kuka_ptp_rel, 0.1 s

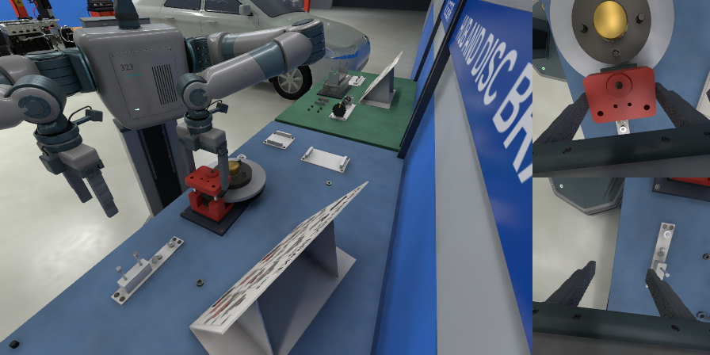R joints 94 59 -87 137 -83 93 -35, 419 -270 179, 0 0 -100, 92 39 0, 90. L joints 103 17 -103 120 -84 76 34, 455 6 148, 0 0 -100, 92 39 0, 112. Torso joints 682. Base. Camera 1006 -225 607, -60 50 -62, 62 78 2

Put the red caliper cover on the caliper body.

L: PTP_REL {A1 -0.15, A2 0.01, A3 -0.12, A4 -0.03, A5 -0.20, A6 -0.07, A7 -0.01}
L: GRIP(101.6)
